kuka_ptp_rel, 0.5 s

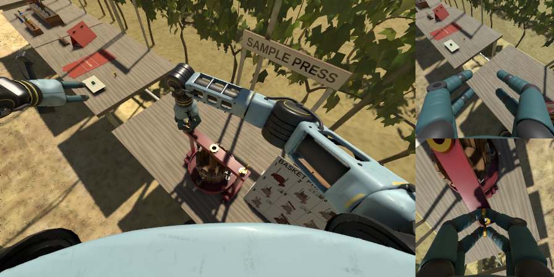R joints 68 -2 -75 62 -117 92 131, 498 58 311, 0 0 -100, -33 94 0, 0, tips 19 -8 129, 19 6 130, -19 8 131, -19 -7 131. L joints 60 97 -63 124 -120 43 -48, 521 400 480, 77 0 -64, 0 -100 0, 40, tips 19 28 131, 19 -28 131, -19 -28 131, -19 28 131. Torso joints 881. Base. Camera 122 -1 825, 52 -3 -86, -5 -100 0

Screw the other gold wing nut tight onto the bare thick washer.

R: PTP_REL {A1 0.00, A2 0.08, A3 0.00, A4 0.11, A5 0.02, A6 0.01, A7 0.03}
R: GRIP(7.1)
R: SET_thumb({thumb_x 0.2, thumb_y -25.9, thumb_z 13.0})
R: SET_index({index_x 0.0, index_y 38.3, index_z 23.2})
R: SET_middle({middle_x 0.0, middle_y 41.1, middle_z 26.8})
R: SET_ring({ring_x 0.0, ring_y -40.2, ring_z 24.5})
L: PTP_REL {A1 0.02, A2 0.00, A3 0.02, A4 0.06, A5 -0.03, A6 0.06, A7 0.05}
L: GRIP(39.8)
